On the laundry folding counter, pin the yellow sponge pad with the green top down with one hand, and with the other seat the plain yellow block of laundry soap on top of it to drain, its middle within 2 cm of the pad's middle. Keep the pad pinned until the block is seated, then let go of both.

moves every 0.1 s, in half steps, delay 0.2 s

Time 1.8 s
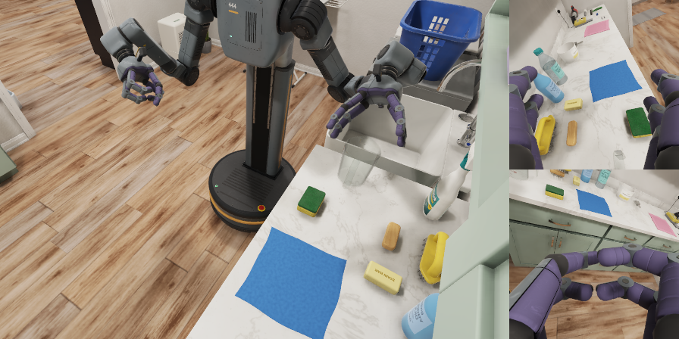C546 R421638456558542430443459428000t501499675i522515634m478513632r478487632e420677580 L575619399458537417422533553151t522588676i522412676m478412676r478588676e601665533

R535488483500498502500 L505514482502500500500t500488500i500512500m500512500r500488500
R559480470500496504500 L511524468506500500500t500489500i500511500m500511500r500489500
R581476459500494506500 L516532455508498500500t500492500i500511500m500511500r500489500
R592478453500494508500t500501501i500499500e500494450 L518536449510498500500t500495500i500504500m500504500r500496500
R594482453498492508500e506494446 L516536449512498500500t500495500i500504500m500504500r500496500
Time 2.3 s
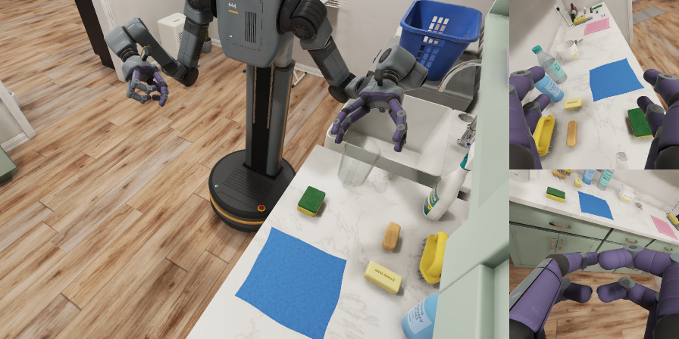C546 R434635450559544432447458427000t500500675i522514630m478513630r478487630e419676574 L578624393459540418422531554128t522574676i522426676m478426676r478574676e604664530

R594486453498492508500e504490446 L514536451512498500500t500502500
R594492453500492508500e504488444 L514534451512496500500t500498501i500514501m500514501r500486501
R594496453498490510500e508486442 L514534449514496500500t500499500i500503500m500503500r500497500
R594502453498488512500e512484442 L514536449516496497500t500495500i500506500m500506500r500494500
R594508451498488512500 L514536451516496497500t500484500i500518500m500518500r500482500
